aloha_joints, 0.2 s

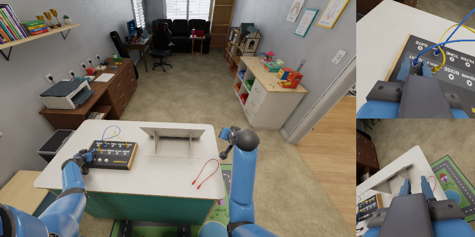R joints -2 14 132 0 -102 22, 555 -200 364, 71 2 -71, -24 -93 -26, 30. L joints 47 34 37 53 -36 -71, 604 630 76, 80 15 -59, 18 -98 0, 30. Torso joints 792. Base. Camera 92 5 887, 74 4 -67, 6 -100 0
[0.817, 0.602, 0.638, 0.930, -0.635, -1.234, 0.32, -0.032, 0.248, 2.296, -0.001, -1.773, 0.386, 0.31, 0.792, 0.000, 0.000, 0.000]

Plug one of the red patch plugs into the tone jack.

[0.816, 0.598, 0.645, 0.926, -0.636, -1.229, 0.32, -0.032, 0.248, 2.295, -0.001, -1.772, 0.386, 0.31, 0.792, 0.000, 0.000, 0.000]
